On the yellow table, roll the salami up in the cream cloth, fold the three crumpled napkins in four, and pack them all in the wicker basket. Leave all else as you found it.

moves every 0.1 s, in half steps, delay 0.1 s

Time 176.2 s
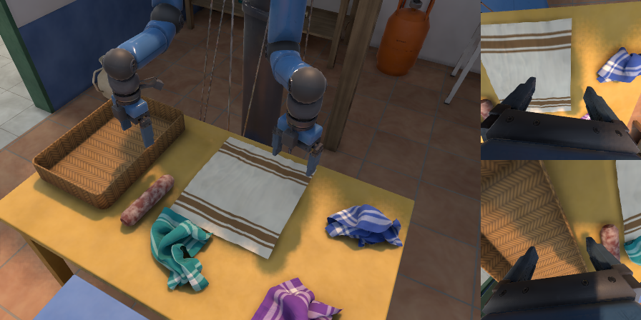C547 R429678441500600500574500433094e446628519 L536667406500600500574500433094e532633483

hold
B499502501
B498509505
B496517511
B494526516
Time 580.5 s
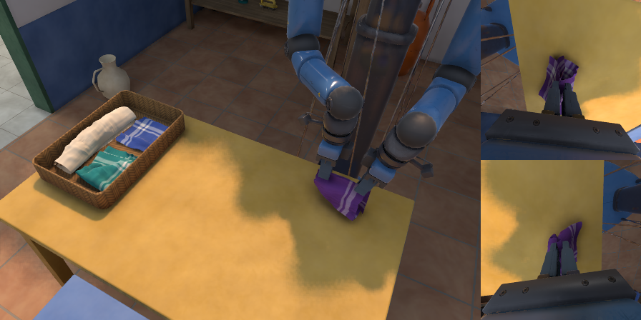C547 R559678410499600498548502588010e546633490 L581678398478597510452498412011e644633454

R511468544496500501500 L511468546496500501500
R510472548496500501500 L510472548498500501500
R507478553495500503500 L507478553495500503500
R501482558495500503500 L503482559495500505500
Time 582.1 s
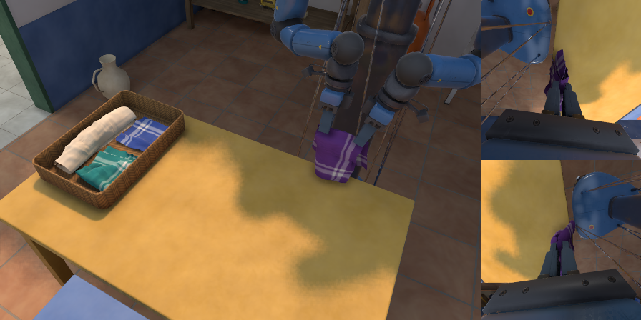C547 R561667437494599488547514587010e538631516 L582667425472596500452487413011e667627462

hold
hold
L500500500
hold
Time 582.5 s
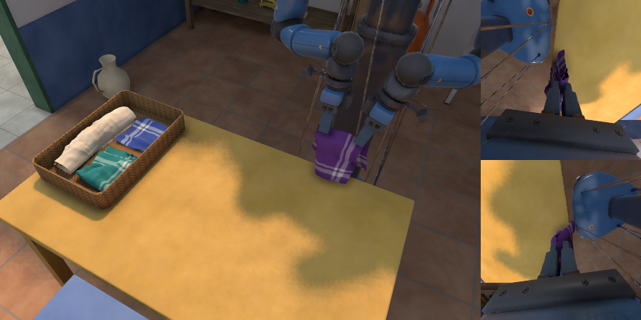C547 R561667437494599488547513587010e538631516 L582667425472596500452487413011e667627462

hold
hold
hold
R499490504498500501500 L499492504498500501500
R497480505 L496482507
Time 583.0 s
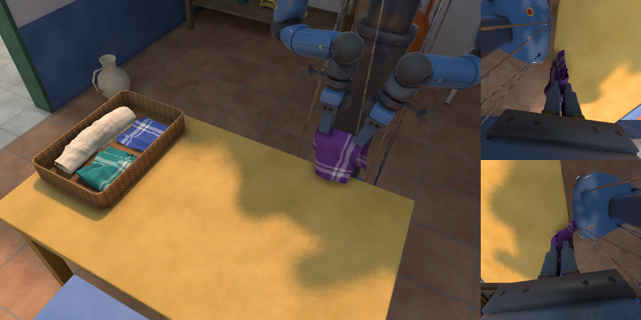C547 R561666437493599488547514587010e538631516 L582666425472596500452486413011e667627462

R496476507498500501500 L496474509498500501500
R496474509498500501500 L496472509498500501500
R497476510498500501500 L496476507498500501500
R498480506498500501500 L497480505498500501500
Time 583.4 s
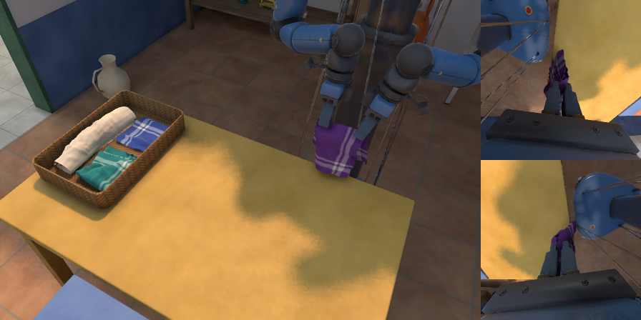C547 R560661439492599486547516587010e537631517 L581661427471596498453484413011e668627460

R499488504 L499488504
hold
L500500500
hold
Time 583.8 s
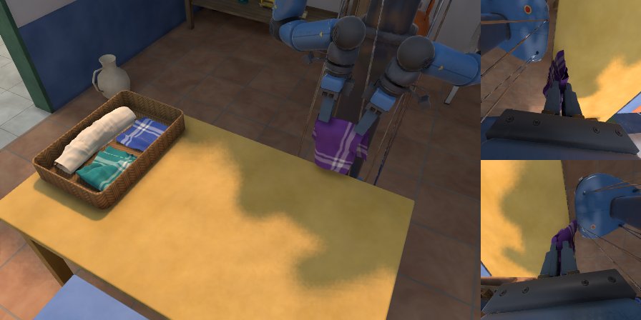C547 R560659440492598485547517586010e537631518 L581659428471596497453483413011e668627459

hold
hold
B500496500
B500490500
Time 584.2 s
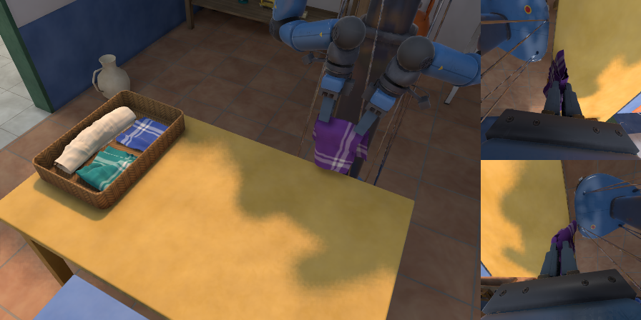C547 R560659440492598485547517586010e536631518 L581659428471596497453483413011e668627460

L498500501498498499500 B500483500
B500478500
B500473500
B500468500
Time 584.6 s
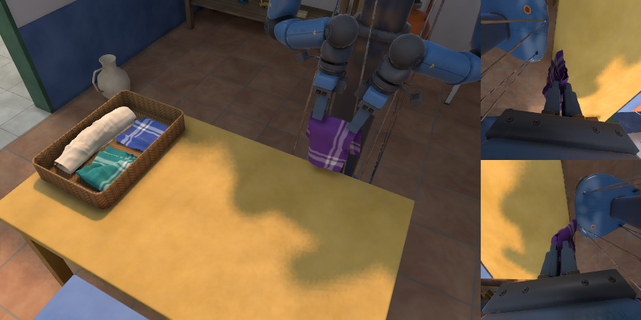C547 R553659443492598485547517586010e528631522 L574659432471596496454482413011e660627464

B500464500
B500460501
B500456501
B500452500
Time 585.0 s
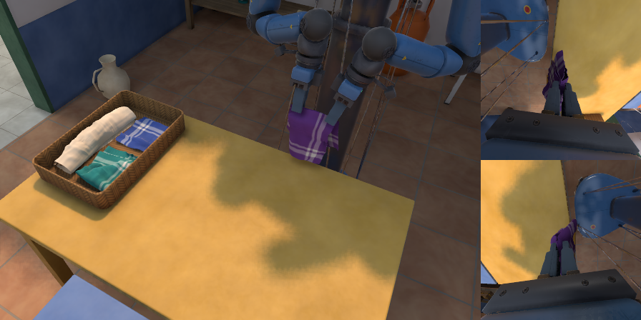C547 R538659451492598485547517587010e513631531 L559659440471596496454482413011e644627473

B500449500
B500446500
B500444500
B500443500
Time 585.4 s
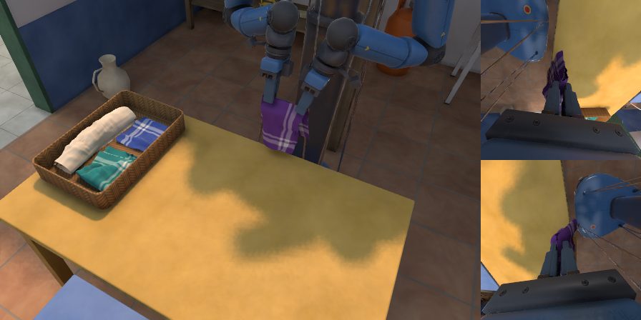C547 R518659463492598485547517587010e492631542 L539659451471596496454482413011e623627484

B500442501
B500442501
B500442500
B500443500
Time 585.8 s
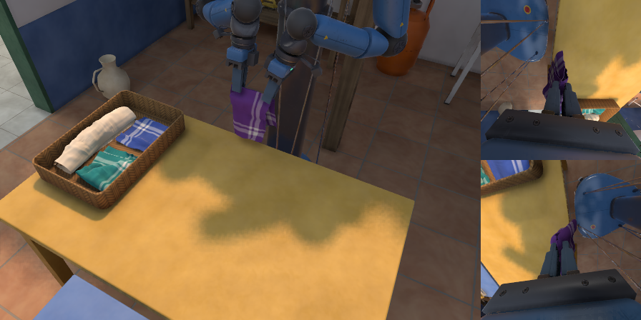C547 R495659475492598485547517587010e469631555 L516659464471596496454482413011e601627497

B500444500
B500445500
B500447500
B500451501
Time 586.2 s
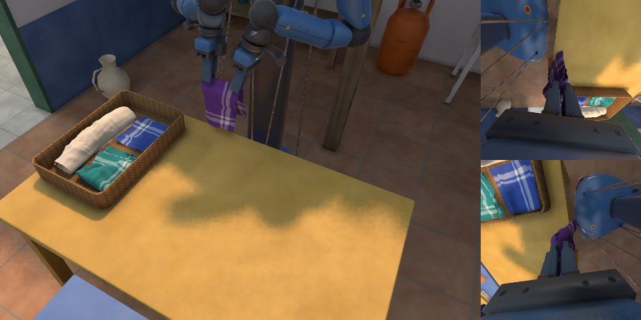C547 R473659487492598485547517587010e447631566 L494659476471596496454482413011e579627508

B500454501
B500458500
B500461500
B500466500
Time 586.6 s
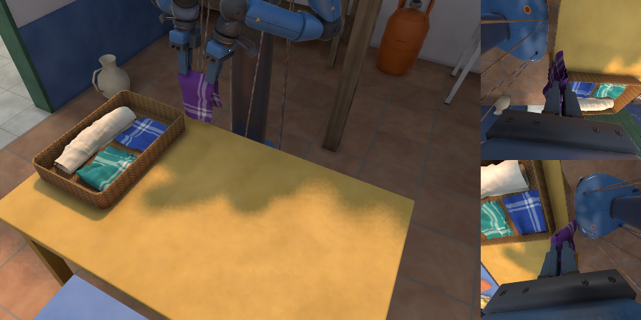C547 R455659497492598485547517587010e431631576 L476659485471596496454482413011e562627518

B500471500
B500476500
B500481500
B500487500
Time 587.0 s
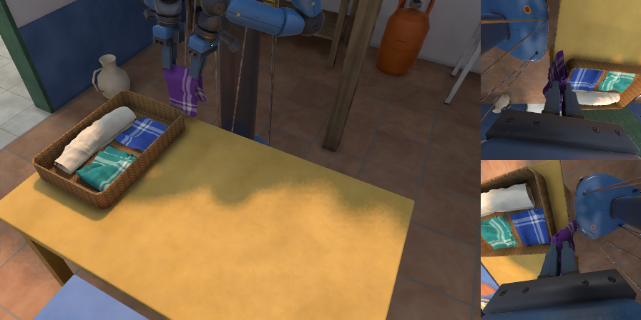C547 R444659503492598485547517587010e421631581 L465659491471596496454482413011e552627523

B500492500
hold
hold
R488510499502500499500 L488510499502500499500
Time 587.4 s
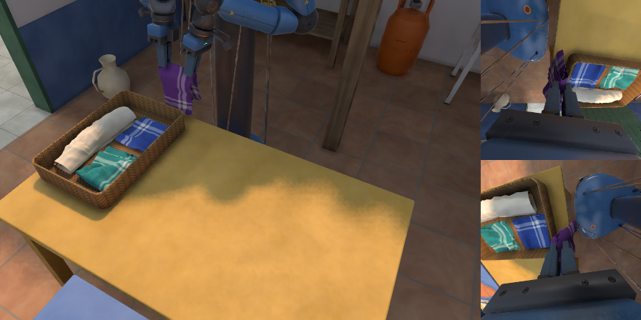C547 R442659504492598485547517587010e419631582 L463659493471596496454482413011e551627524

R473520499 L473520499504502499500
R463526499504500499500 L463526499505502497500
R462530494505500497500 L462528496505502497500
R466530487505502497500 L468528489505500497500
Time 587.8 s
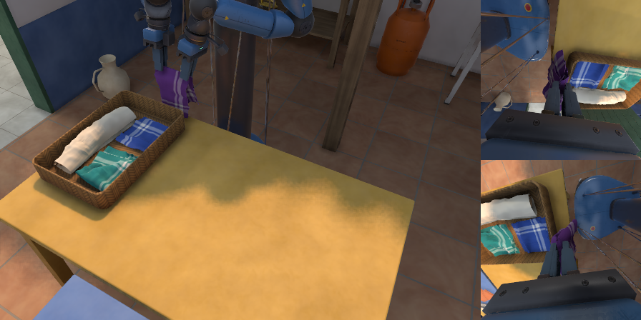C547 R436664504493599488547514587010e422630585 L457664492472596499453486413011e544630521

R472528482505500497500 L472526480505500497500
R476522475504500499500 L476524473505500497500
R477518469504500499500 L479520470507500498500
R480516468505500497500 L480516468
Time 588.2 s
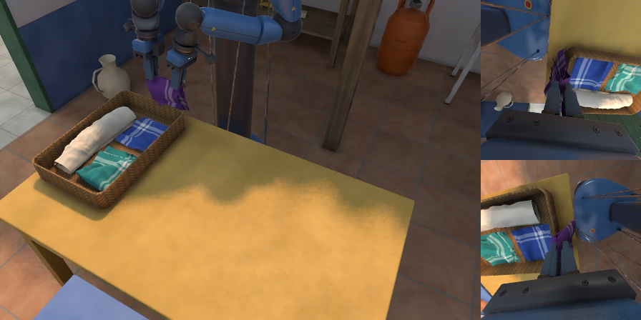C547 R430669499495599491547510587010e425632580 L451670488475597504452491413011e535632519

R480512466505500497500 L478512465502500499500
R479508463 L478508465502500499500
R479506463502500499500 L481506464503500497500
R481504462504500499500 L481504462505500497500
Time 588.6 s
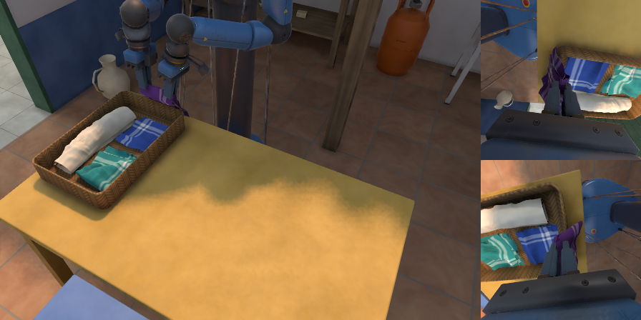C547 R425672491497600494547506588010e427633571 L446672480476597507452494412011e527633515

R481504462504500499500 L479504461
R479502461502500499500 L479502461502500499500
R479500461503500497500 L479500461502498499500
R479498463 L479498461502498499500
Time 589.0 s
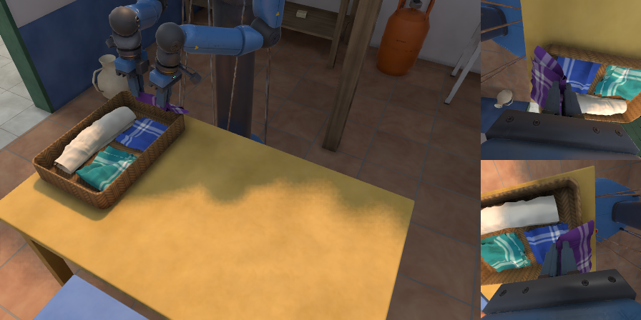C547 R421673483499600497547503588010e426633560 L442673471477597509452497412011e518633510

R479498461502500499500 L479498461502500499500
R479498461 L479498461502500499500
R480498459502500501500 L477498461
R479496461 L479496461
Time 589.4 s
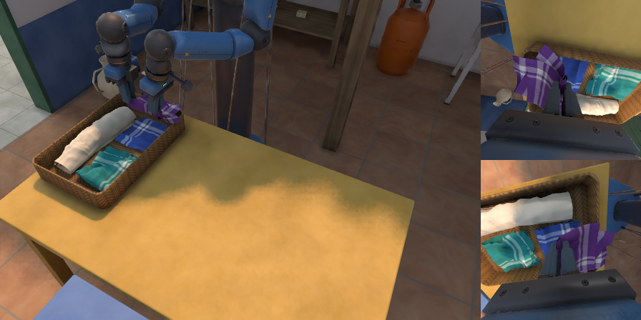C547 R416673474500600499548501588010e425632550 L437673463478597511452500412011e510632503

R480494466 L482494466
R489494480 L489494480
hold
hold
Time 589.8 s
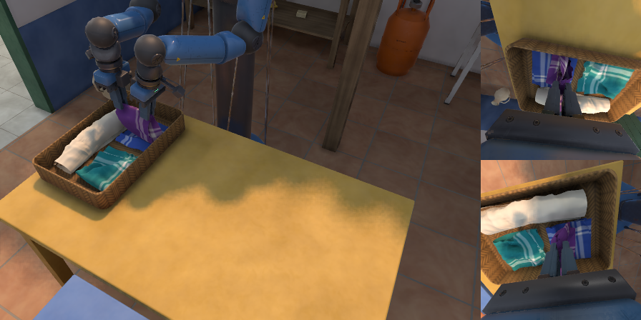C547 R412672468500600500548500588010e424631545 L434672456478597511452500412011e507631500

hold
hold
hold
hold
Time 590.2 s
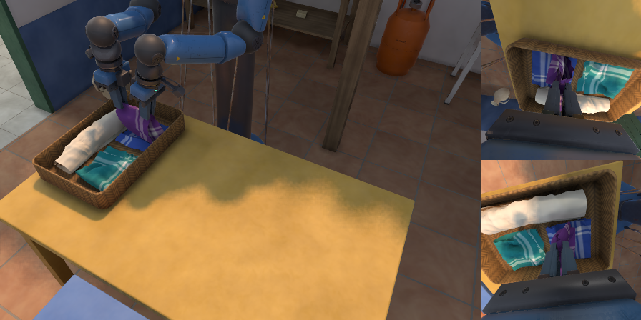C547 R413672468499600500548501588010e424631545 L434672457478597511452499412011e507631500

R498502499 L498500499
hold
L499500502
hold
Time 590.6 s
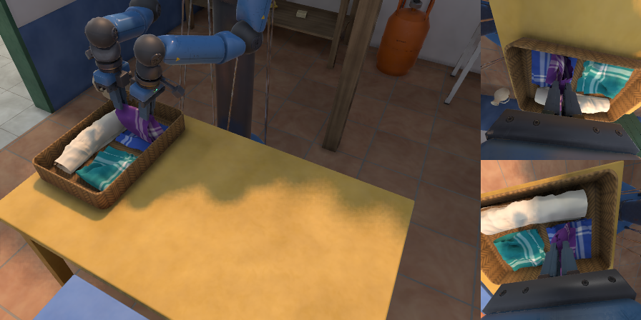C547 R412672468500600500548500588010e424631545 L434672457478597511452500412011e507631500

hold
hold
hold
hold
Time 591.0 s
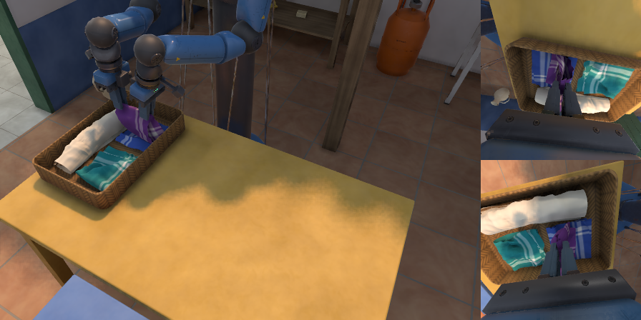C547 R412672468500600500548501588010e424631545 L434672457478597511452500412011e507631500

hold
R506500508 L505500505
R510500515498502501500 L509500513498502501500
R510500517496502501500 L512502516495502503500
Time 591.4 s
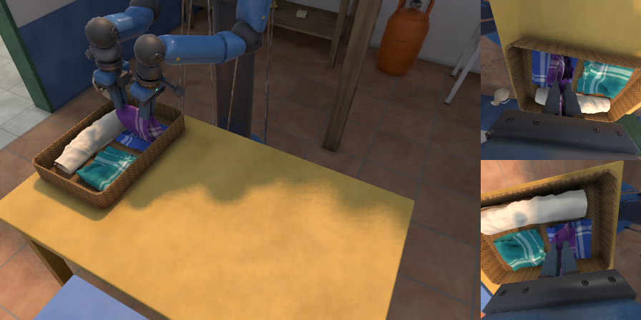C547 R413672469499600499548501588010e424632547 L434672457478597511452499412011e508632501

R510504517496500501500 L510504515495500503500
R509510515495500503500 L509510515496500501500
R506516510495500503500 L505518512496500501500
R503520505 L503520505498500501500
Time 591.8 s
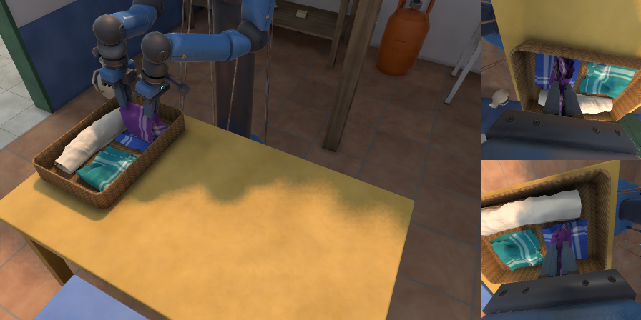C547 R415674473498600496548505587010e425633553 L436674461477597508452495413011e512632505

R500520500498500501500 L500518500497500503500
R496518493498500501500 L498516493
R493516488498500501500 L495516488498500501500
R491514485498500501500 L492514483
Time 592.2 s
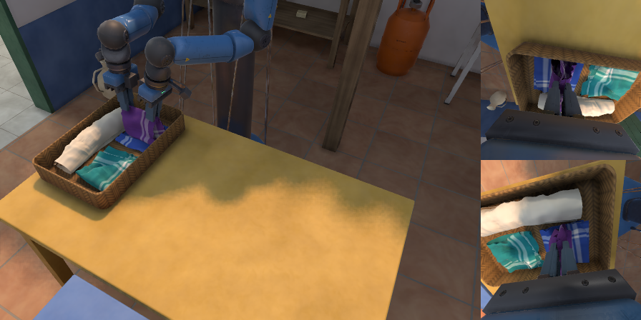C547 R415678472497600494548507587010e425633553 L436678460475597506452493413011e513633505

R492514483 L490514483
R491512481 L490514483
R490514483 L490514483
R492514483 L490514483
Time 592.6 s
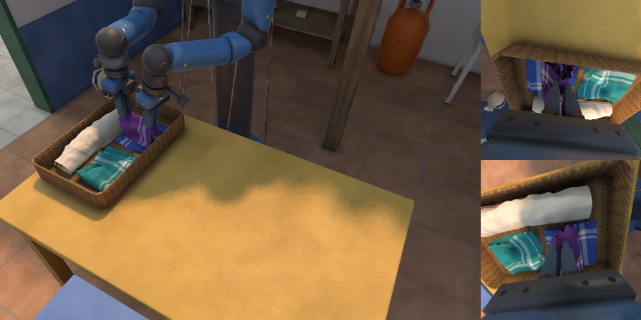C547 R413681468496600493548508587010e425632550 L434682456475597505452493413011e510632503

R491512481500500500500 L490514483
R490514483502500499500 L491514481502500499500
R490516483 L491514481
R490514483505500497500 L490514483503500497500
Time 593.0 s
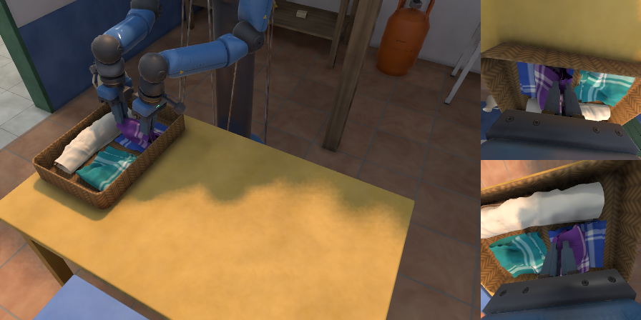C547 R411685464497600495548506588010e424631546 L432685452476597507452494413011e507631499

R491514485507500498500 L491514485505498497500
R492514483505500497500 L492514483505498497500
R492516483505500497500 L492516483505500497500
R491516485507500496500 L491516485507500496500
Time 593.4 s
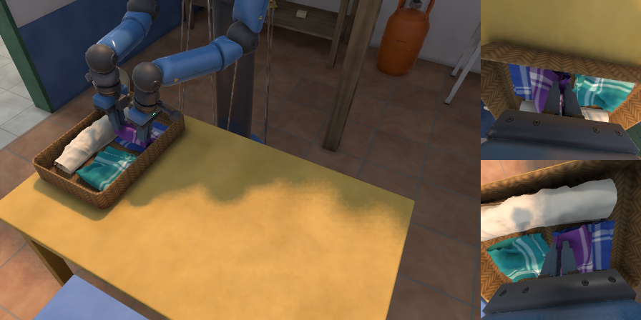C547 R409688460499600499548502588010e422630539 L430688449478597510452498412011e502630495

R491518485507500496500 L491518485509500496500
R491518485507500496500 L493518486509500496500
R493514488507500496500 L495514488508500494500
R498506493505500497500 L495506495
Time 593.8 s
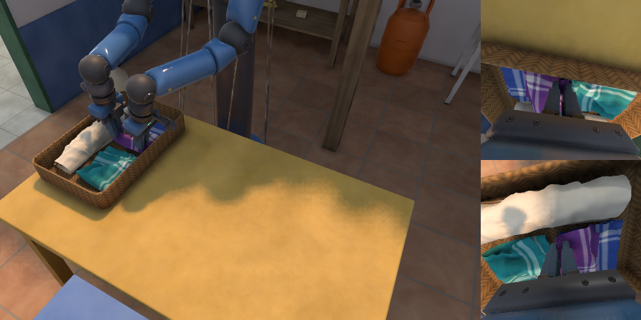C547 R407692457503600505548495588010e420627532 L428692445481597516452506412011e497627489

R500502500502500499500 L498502499
hold
hold
R500498500
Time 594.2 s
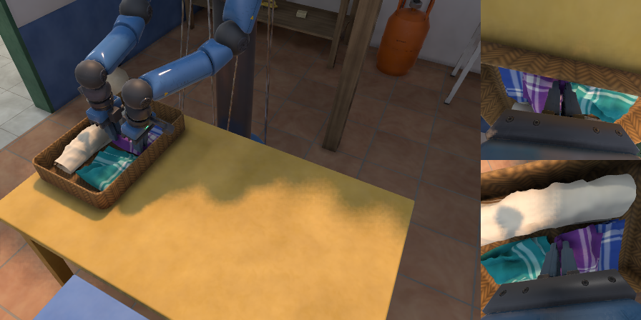C547 R406693457504600506548493588010e420627531 L428693445482597517452507412011e496627489

L500500500502500501500
R499500496 L499500496
R496500491502500499500 L496500491502500499500
R493500488 L495500488502500499500
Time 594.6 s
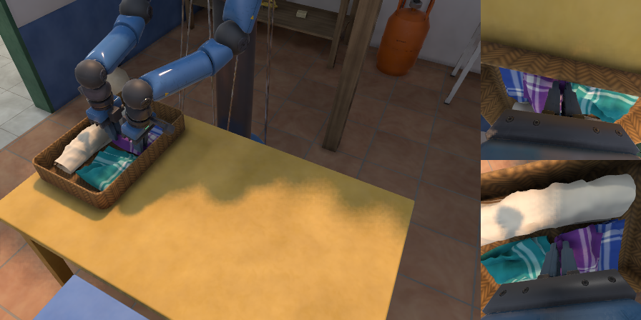C547 R406693456504600507548492587010e420626529 L428693444482597518452508412011e495626487

R491502485502500499500 L491500485502500499500
R492502483502500499500 L491500485502500499500
R491500485502500499500 L491500485502500499500
R494500490 L494500490
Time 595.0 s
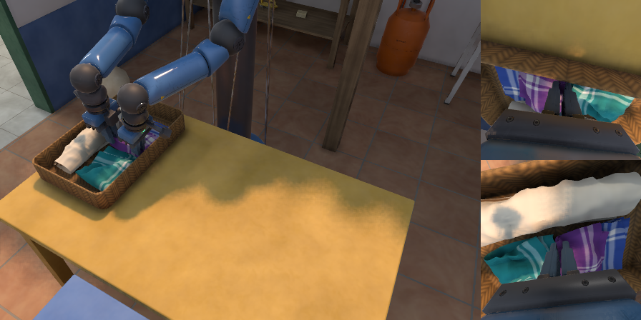C547 R404693453505599509548490587010e418624524 L426693441484596521452511413011e492623483

R499500498
hold
hold
hold
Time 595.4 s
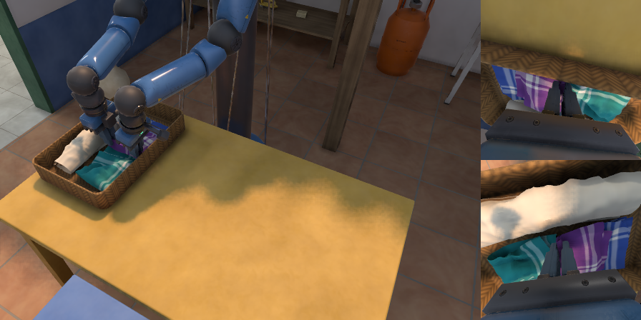C547 R404693452505599509548490587010e418624524 L425693440484596521452511413011e491623483

R499504498500500500514 L499504498500500500513
R499508496 L499508496
R499504498 L499504498
hold
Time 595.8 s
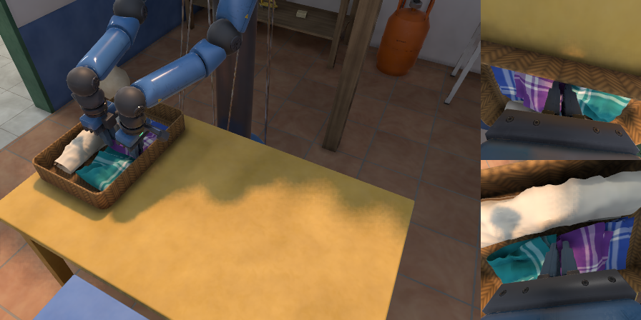C547 R404695451505599509548490587013e418623523 L425695440484596521452511413016e491623482

R499498498 L499498498
R498498493 L498498493
R493494488 L493494488
R490488485 L490488483
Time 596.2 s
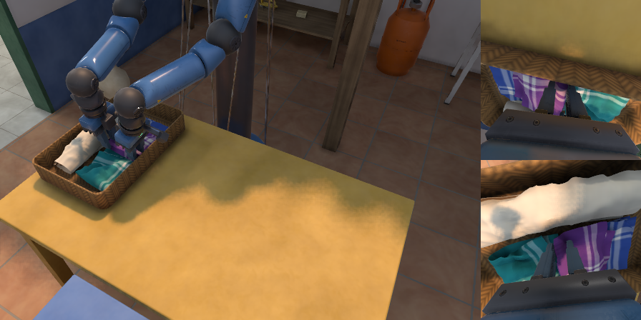C547 R403694450505599509548490587024e417622521 L425694439484596521452511413024e490622481

R489480480 L489480480
R489474479 L491474481
R490460483 L491460481
R493444486 L493444486
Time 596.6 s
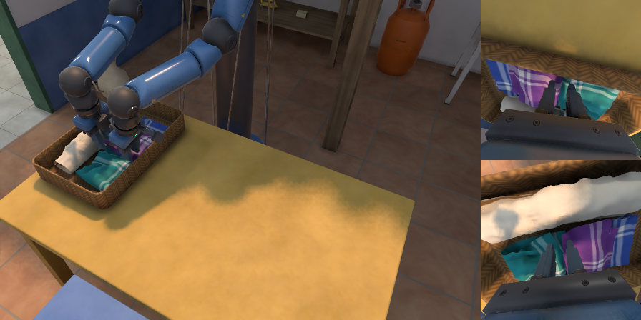C547 R401689446505599509548489587024e416620518 L422689435484596521452511413024e487620478

R498428493 L496426493
R501422498 L499422498
R499450502 L500450500
R499482502 L501484502
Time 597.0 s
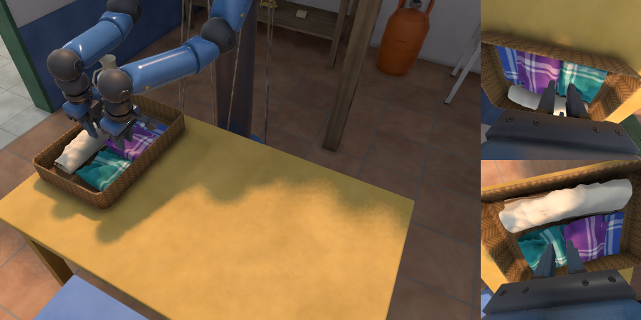C547 R400674444505599509548490587024e416620517 L421674433484596520452510413024e487619478

hold
hold
R510482515493500504513 L506480516493500504513
R520460534485500510525 L516458533483500510525
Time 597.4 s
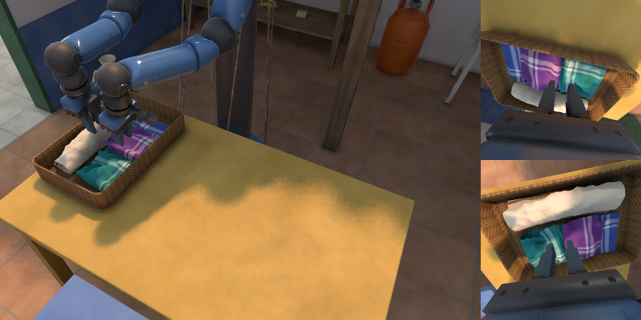C547 R400673445505600508548490587024e416621519 L422673433483597520452510413024e489621480

R527454548480500511500 L527452548480500511500
R531456556483500510532 L531454556483500510532
R532464560486500507500 L537466557485500509500
R529474562490498506527 L541476554488500505510
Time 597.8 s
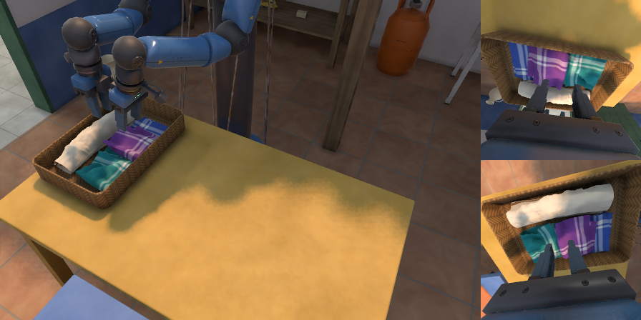C547 R406663456497600495548506588043e422629536 L427663444476597506452494412056e500629493

R531480564492498506500 L550480555490500506500
R532482568490500506508 L556482554492500506508
R532482573490502506500 L564484556493500504500
R534482575493500504508 L566484557491500504507
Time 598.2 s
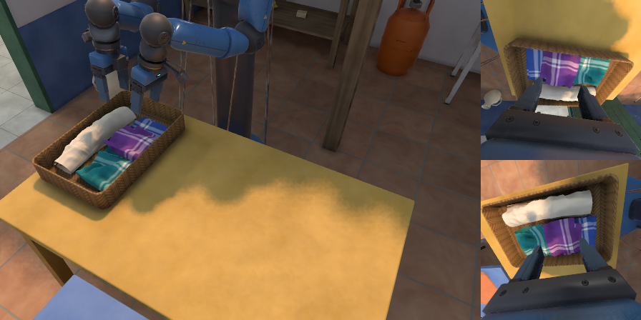C547 R413659470492599487547515587071e426633553 L439659456471596499453485413071e514633506

R531486572493500504500 L567484553491502504500
R528488567491500504507 L564486548491502504508
R526488559491500504500 L557490542490500506500
R523490554490500506508 L552490539490500506508
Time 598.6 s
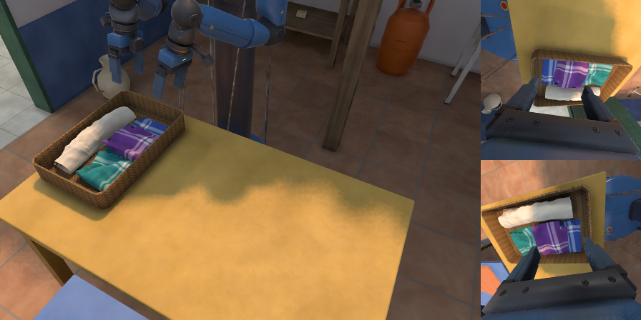C547 R420655486489597480547523585086e426633571 L453655467468594492453477415086e531632520

R519492544490500506500 L544492530493500504500
R514492535493500504500 L533494523493500504500
R508496519 L517496513495500503500
hold
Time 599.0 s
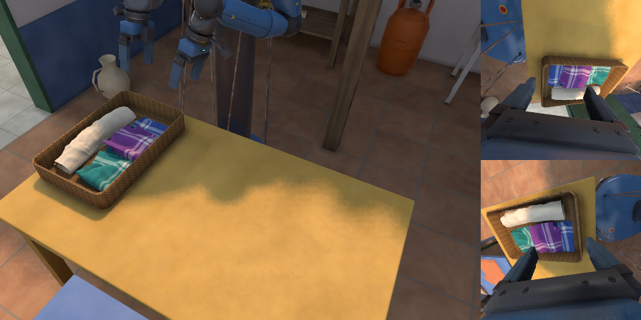C547 R423653495485595474546530584094e425631582 L462653474464592486454470416094e541629528

R499500498500500500500
hold
hold
hold
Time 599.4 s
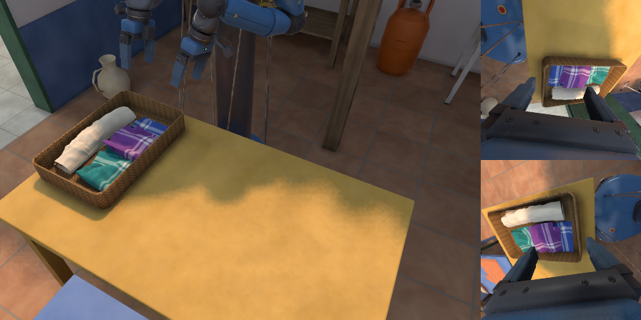C547 R423653495485595473546530584094e424631582 L462654473464592486454470416094e541630527

hold
hold
hold
hold
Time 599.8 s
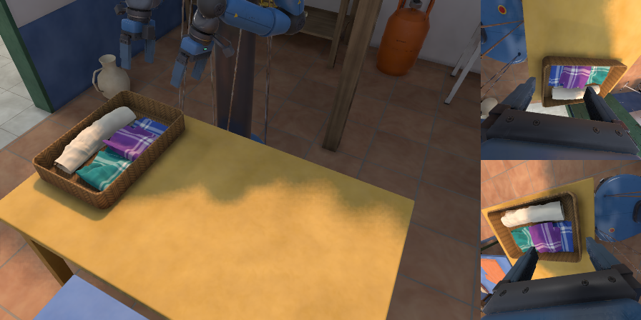C547 R423653495485595473546530584094e425631582 L462653474464592486454469416094e541630527

hold
R500500500
hold
hold
